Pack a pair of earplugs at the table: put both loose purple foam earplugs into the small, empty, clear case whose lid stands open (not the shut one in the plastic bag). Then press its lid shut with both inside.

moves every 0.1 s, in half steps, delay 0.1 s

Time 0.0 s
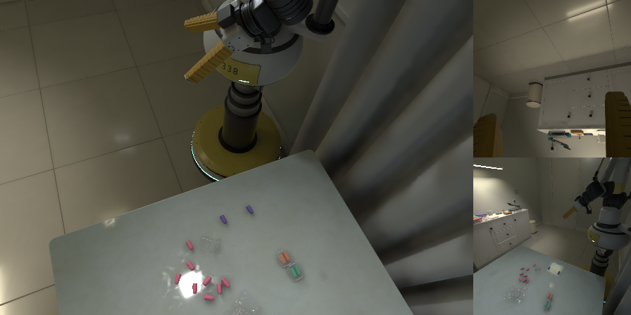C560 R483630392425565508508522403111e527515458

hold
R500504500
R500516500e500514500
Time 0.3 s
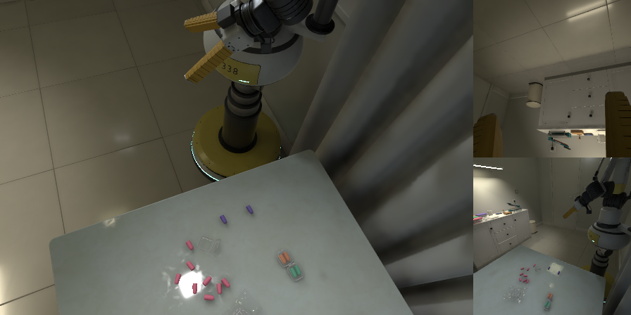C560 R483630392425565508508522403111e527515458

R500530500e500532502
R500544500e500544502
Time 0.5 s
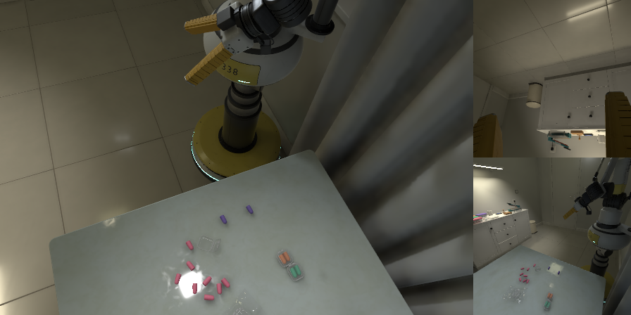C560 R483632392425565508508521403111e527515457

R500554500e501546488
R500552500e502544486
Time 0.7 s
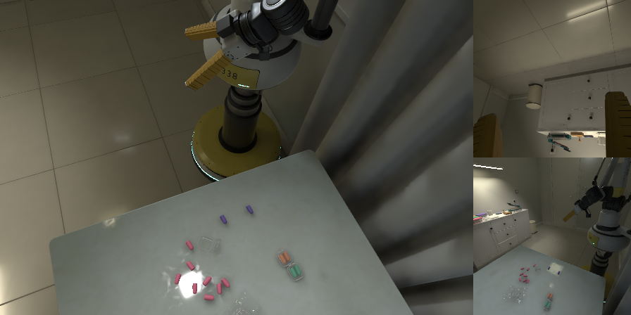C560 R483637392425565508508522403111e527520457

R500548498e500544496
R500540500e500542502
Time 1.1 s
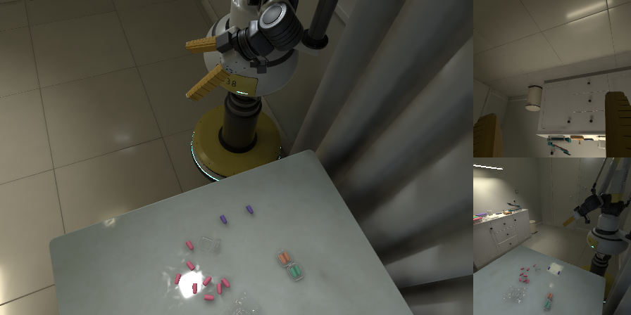C560 R483647392425565508508522403111e528529455

R500544502e500544504
R500542500e500542502
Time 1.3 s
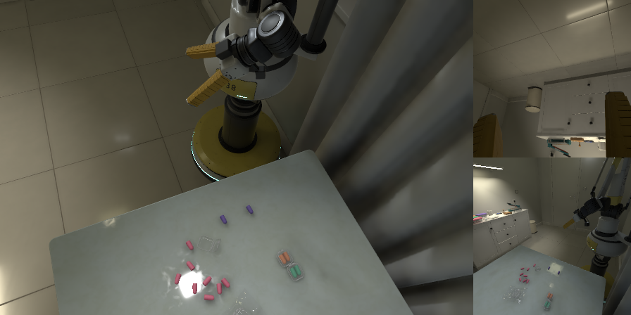C560 R483651392425565508508522403111e528533455

R500542500e500544502
R500538500e499544510
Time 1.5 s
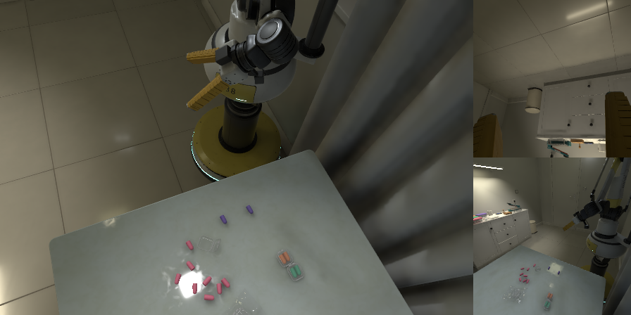C560 R483656392425565508508522403111e528538455

R500530500e500542520
R500516500e498526516
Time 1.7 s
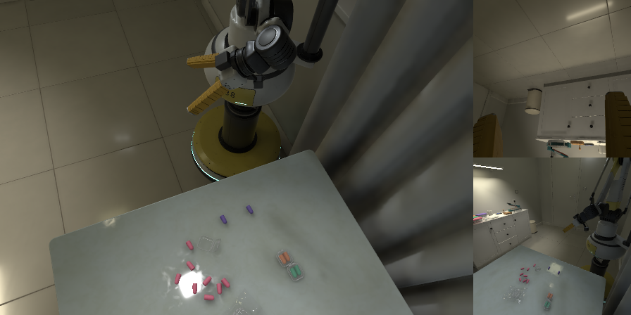C560 R483660392425565508508522403111e528542456

hold
hold
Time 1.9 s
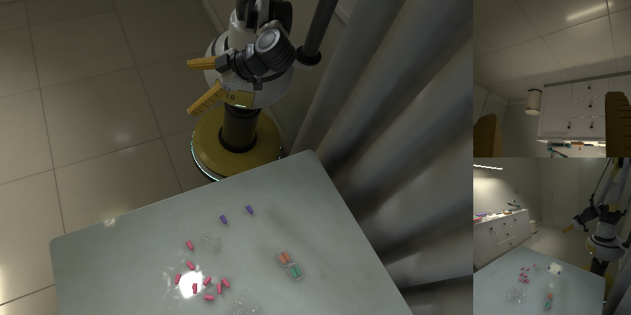C560 R483661392425565508508522403111e527546458

R515510480495506493484
R532518455490514485467
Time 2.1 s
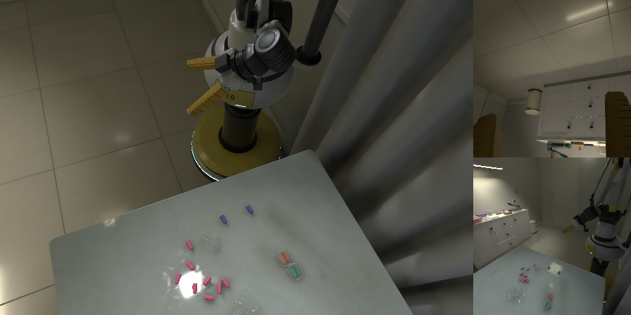C560 R483661392425566508508521403111e527546458

R551528428481526474500
R563536415474534461460
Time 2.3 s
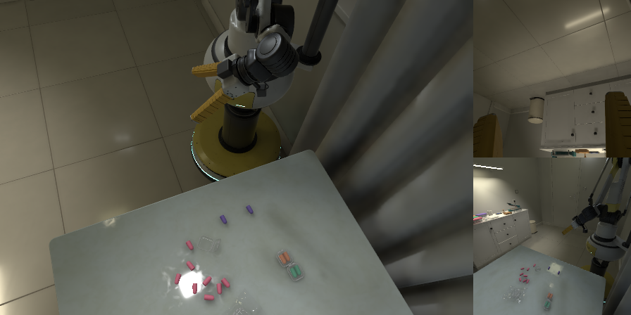C560 R487663386430571510503516401111e528546455

R567540409467542452460
R570538406462548445460
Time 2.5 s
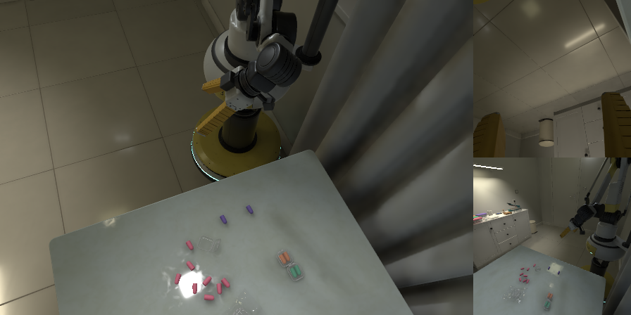C560 R494667377442581511491507401095e528546449

R567536407460550443464
R565536411459550443464
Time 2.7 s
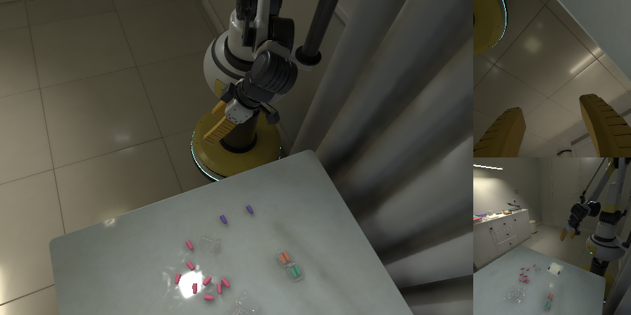C560 R501671367460591508474497403061e527547445

R563538411459550443500
R563540411459550443500
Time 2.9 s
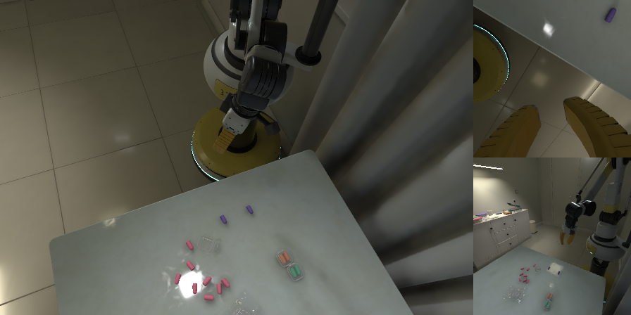C560 R508675358479598501456491411030e526548442

R563546411459550443500
R563552409458548445500
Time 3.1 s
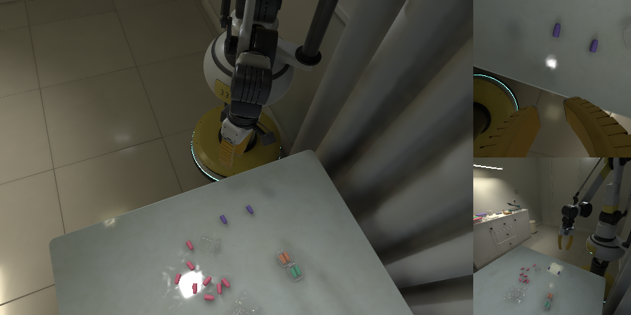C560 R514679349497599489439490421030e525549438

R561564411462544449500
R554570420469538456500
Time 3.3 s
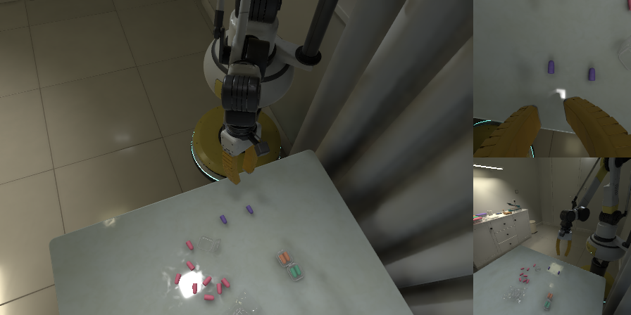C560 R521685340513596475425492434030e523551431

R542570439479526469500
R527560459488514482500
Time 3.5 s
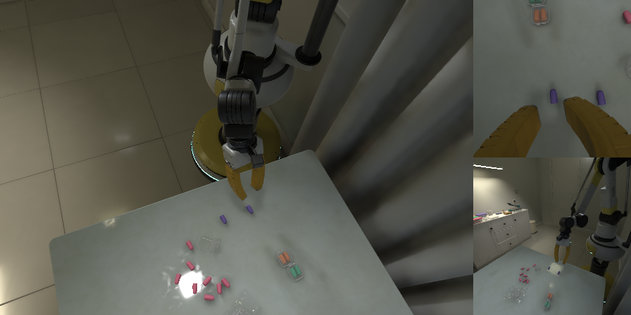C560 R526693332522590463417498445030e521555421

R514536482
R505514495
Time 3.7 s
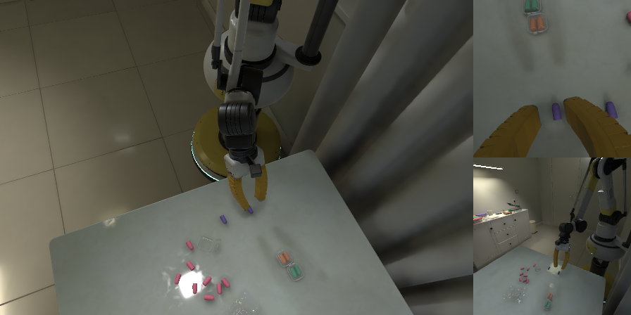C560 R528699328524588460415500448030e520560412

hold
hold
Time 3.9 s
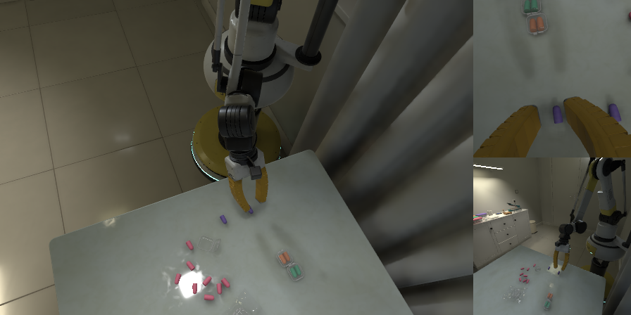C560 R529699328525588459415500448030e520561410

R498514496
R499528494500498500500
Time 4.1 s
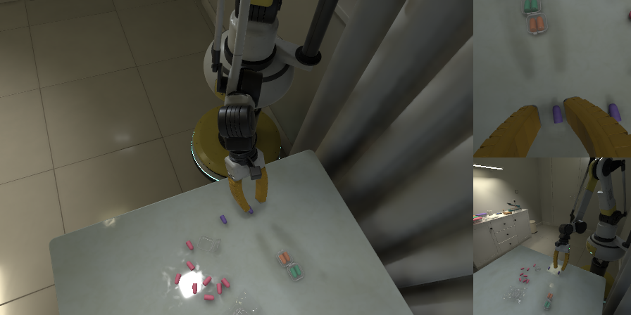C560 R529699328525588460415500448030e520561410

R499536490
R501538492
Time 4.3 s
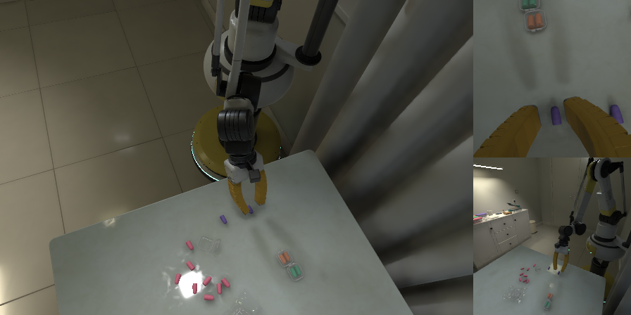C560 R528703327525588460415500447030e520563407

R503532494
R503524494
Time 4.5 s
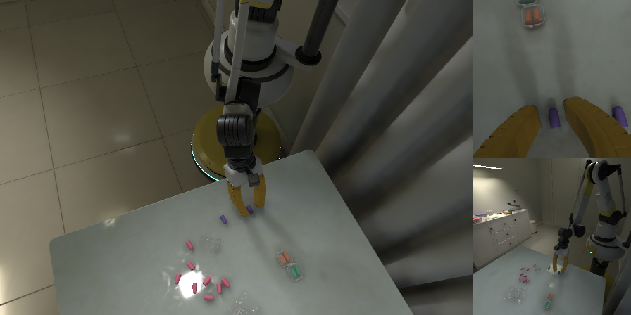C560 R529707327525588459415500447030e519566403

R500512498
hold
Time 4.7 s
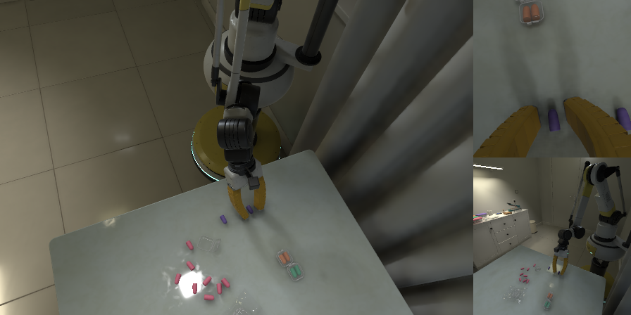C560 R529709326525588460415500447030e519568401

R500500500
R500498500500500500478
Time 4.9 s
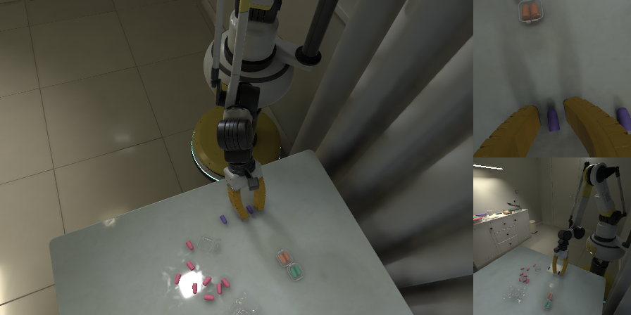C560 R529709326525588460415500447030e519569400

hold
R500500500
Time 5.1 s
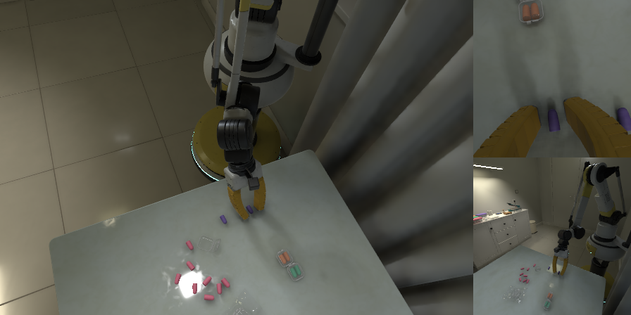C560 R529709326525588460415500447030e519569401

hold
hold
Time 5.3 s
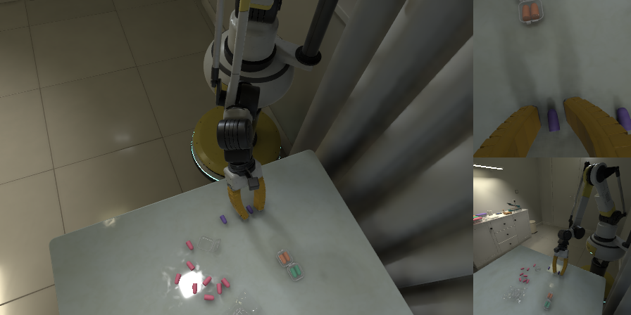C560 R529709326525588460415500447024e519569401

hold
hold
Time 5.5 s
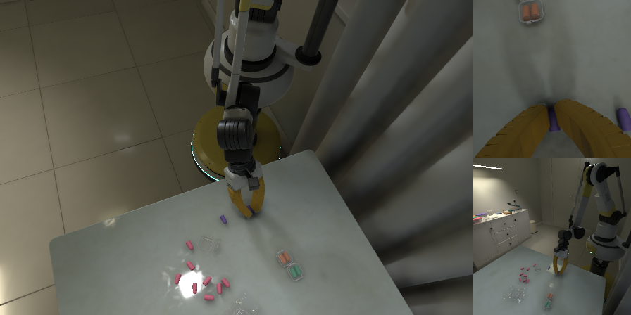C560 R529709326525588460415500447007e519569401

hold
R491478493500496500500
R480454483500492500500
R461438469500478500500
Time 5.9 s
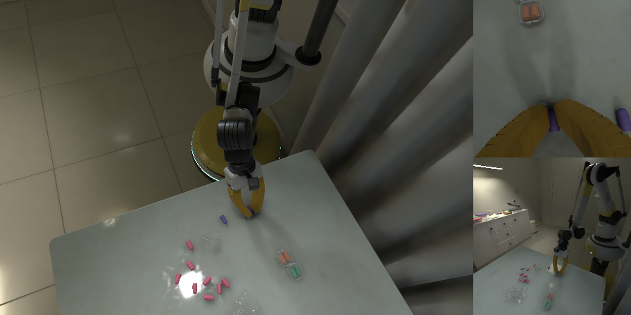C560 R529709326525588460415500447007e519568402

R445438455498462498500
R426460443496448498500
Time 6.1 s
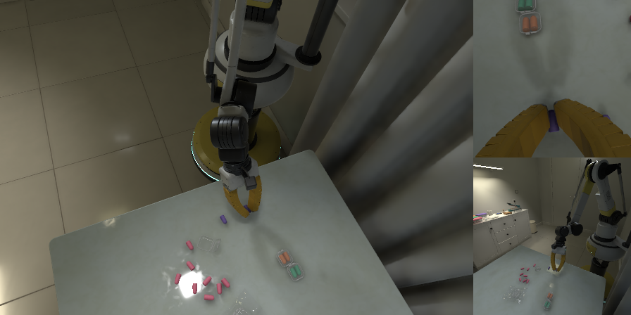C560 R526703324527588461418500443007e517565406

R415482435496440498500
R414500431498442498500
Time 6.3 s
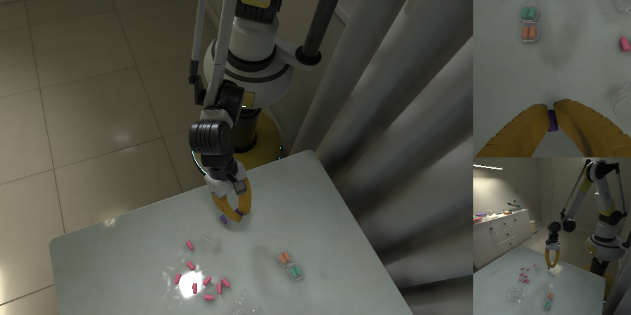C560 R520697319533588466428500431007e513565406

R414504431498446496500
R424510443498460498500
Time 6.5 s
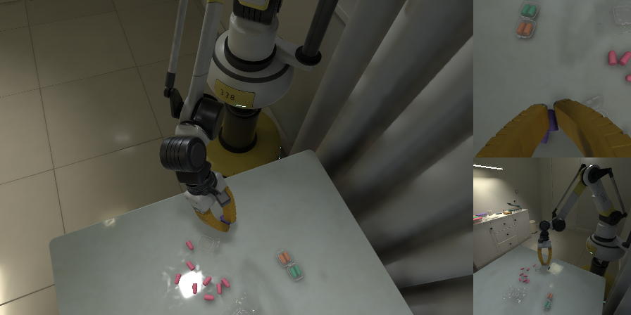C560 R509696310542587475448500415007e507571401

R443512457498476500500
R471508476498490500500
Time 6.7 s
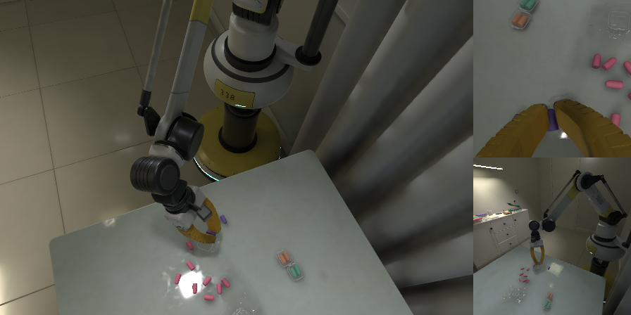C560 R501697304546587482463501407007e502578395

R489504491
hold
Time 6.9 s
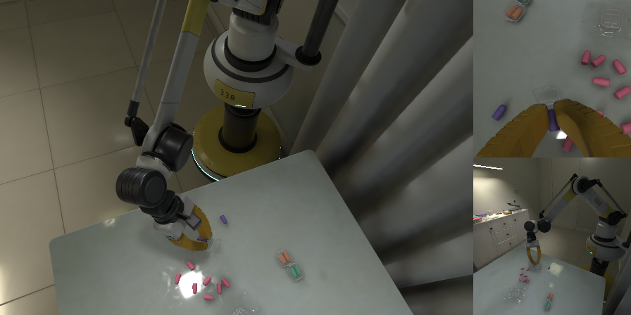C560 R497698301547587484467501406007e499582393

hold
R504514498
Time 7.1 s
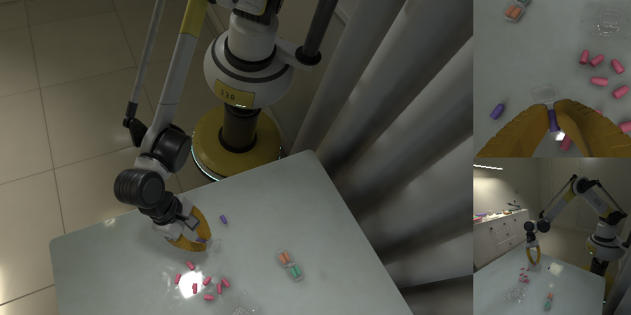C560 R497698301548586484467500406007e499582393

R506526497
R506534497
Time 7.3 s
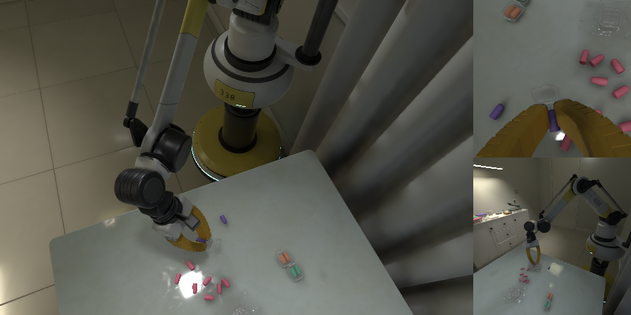C560 R497699301547586483467500406007e499582393

R506534497
R504528498
